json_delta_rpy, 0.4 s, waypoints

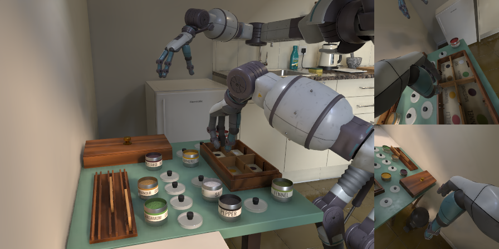R 659 -417 1053, 1 0 -100, 94 34 1, 119, tips 21 -14 152, 30 130 154, 6 130 155. L 610 14 875, -1 -5 -100, -28 96 -4, 17, tips 21 -39 153, 33 -76 154, 9 -76 155. Base. Camera 940 857 1196, -23 -93 -28, -97 25 -1

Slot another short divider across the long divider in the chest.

{"right": {"position": {"x": 0.2, "y": -0.1, "z": 0.0}, "thumb": {"thumb_x": -0.1, "thumb_y": 0.1, "thumb_z": 0.0}, "index": {"index_x": 0.1, "index_y": -0.1, "index_z": 0.0}, "middle": {"middle_x": -0.1, "middle_y": 0.0, "middle_z": 0.0}}, "left": {"position": {"x": 118.1, "y": 24.2, "z": 1.7}, "rotation": {"roll": 0.9, "pitch": -0.3, "yaw": 24.8}, "thumb": {"thumb_x": 0.2, "thumb_y": -0.1, "thumb_z": 0.0}, "index": {"index_x": 0.0, "index_y": -0.4, "index_z": 0.0}, "middle": {"middle_x": 0.0, "middle_y": -0.1, "middle_z": 0.0}}, "base": {"forward": -0.1, "left": 0.0, "turn_left": 0.0}}
